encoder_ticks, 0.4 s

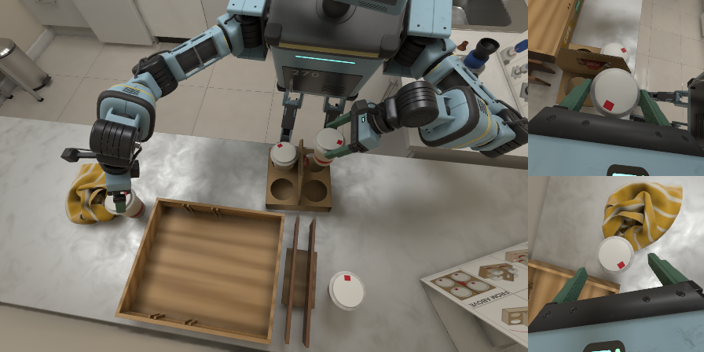R joints 112 46 -61 71 -131 105 72, 645 -473 147, 23 -40 -89, -86 -52 1, 108. L joints 106 43 -58 125 -79 73 -6, 407 53 177, 3 -67 -74, -100 -5 0, 84. Torso joints 388. Base. Camera 801 -25 726, -42 -12 -90, -21 98 -4
3324,2567,1350,2859,557,3246,2866,108,3259,2537,1391,3467,1151,2879,1983,84,388,0,0,2048

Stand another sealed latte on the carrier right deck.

3290,2563,1341,2815,544,3183,2852,108,3219,2515,1356,3472,1084,2848,1986,76,388,0,0,2048
